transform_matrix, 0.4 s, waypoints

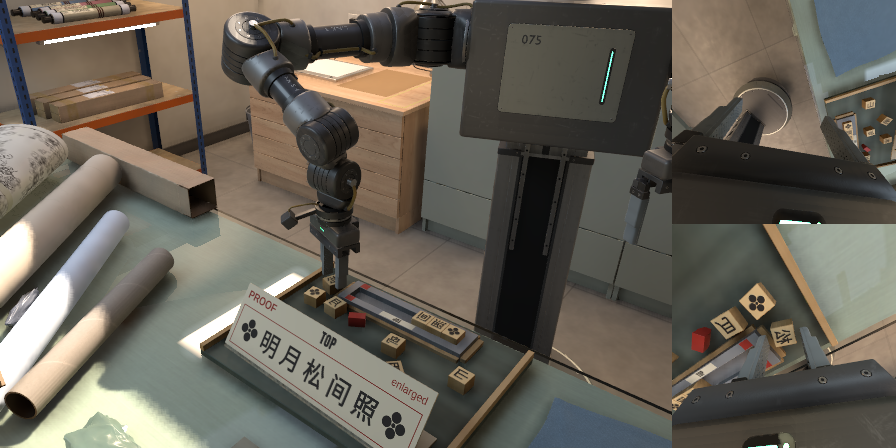R 407 -352 45, 0 0 -100, -67 -74 0, 44. L 431 173 254, 0 0 -100, 58 -82 0, 110. Camera 1316 -33 678, -83 -29 -48, -33 94 0
right matrix: 0.744 -0.668 -0.002 0.407 -0.668 -0.744 -0.001 -0.352 -0.001 0.002 -1.000 0.045; gripper: 0.044
left matrix: 0.817 0.576 -0.004 0.431 0.576 -0.817 0.002 0.173 -0.002 -0.004 -1.000 0.254; gripper: 0.110

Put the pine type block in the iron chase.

right matrix: 0.745 -0.667 0.008 0.407 -0.667 -0.745 0.000 -0.352 0.006 -0.006 -1.000 0.041
left matrix: 0.817 0.576 -0.003 0.431 0.576 -0.817 0.002 0.173 -0.002 -0.004 -1.000 0.255
